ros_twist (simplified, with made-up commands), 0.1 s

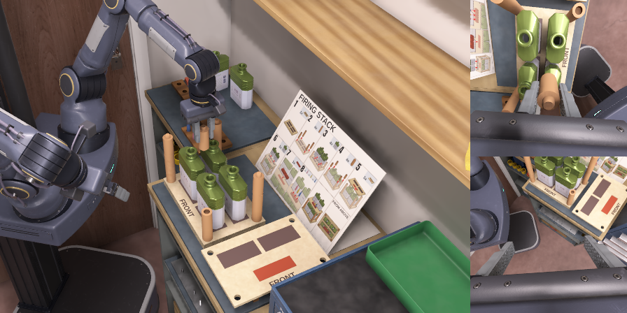R 349 -340 439, 10 53 -84, 98 -18 0, 110. L 477 41 293, 0 0 -100, -78 -63 0, 29. Base. Camera 789 -1114 1300, -14 73 -67, 98 20 1

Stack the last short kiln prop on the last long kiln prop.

right_twist: {linear: {x: -0.001, y: -0.004, z: -0.001}, angular: {x: 0.00, y: 0.00, z: 0.00}}
right_gripper: {position: 0.110}
left_twist: {linear: {x: 0.067, y: -0.232, z: -0.012}, angular: {x: 0.00, y: 0.00, z: 0.00}}
left_gripper: {position: 0.025}
cmd_vel: {linear: {x: 0.000, y: 0.000}, angular: {z: 0.00}}
